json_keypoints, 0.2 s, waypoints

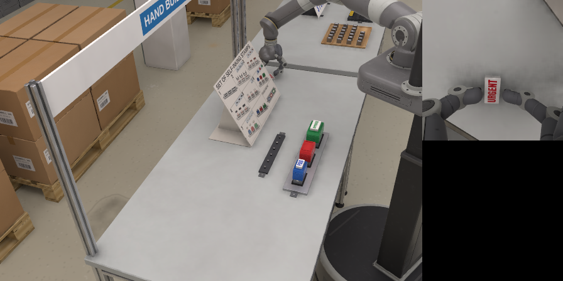R 766 -40 875, 0 0 -100, 39 92 0, 30, tips 0 -28 158, 30 125 157, 0 26 160, -30 125 157. Base. Camera -642 1436 2028, 64 -48 -60, -64 -76 -7
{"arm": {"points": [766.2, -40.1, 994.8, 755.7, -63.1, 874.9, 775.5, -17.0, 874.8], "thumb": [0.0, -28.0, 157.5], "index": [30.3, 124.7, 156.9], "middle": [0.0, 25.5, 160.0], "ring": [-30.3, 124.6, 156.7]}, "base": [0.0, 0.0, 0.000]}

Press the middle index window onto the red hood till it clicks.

{"arm": {"points": [765.6, -39.6, 991.1, 759.8, -53.3, 871.1, 771.6, -26.3, 871.0], "thumb": [0.0, -17.8, 157.5], "index": [30.3, 125.4, 156.1], "middle": [0.0, 14.9, 160.0], "ring": [-30.3, 124.7, 156.7]}, "base": [0.0, 0.0, -0.001]}
